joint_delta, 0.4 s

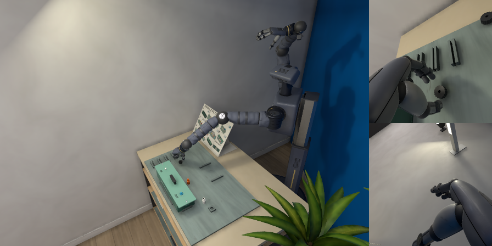R joints 163 12 -53 73 87 -104 36, 224 8 825, 68 7 -73, 59 54 60, 96, tips 15 -12 123, 21 106 124, 4 106 125, -13 107 122, -28 104 102. L joints 93 15 132 48 -79 -53 -89, 664 505 64, 1 0 -100, -98 19 -1, 44, tips 15 -17 124, 24 -76 125, 7 -76 125, -10 -40 66, -22 -39 60. Torso joints 694. Base. Camera -142 1558 1219, 48 -70 -53, -85 -52 -10

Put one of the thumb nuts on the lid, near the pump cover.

R501498500495499500497500 L487502491481500493507499t500500499i500500500r500500500l500500500 T498 B500500500
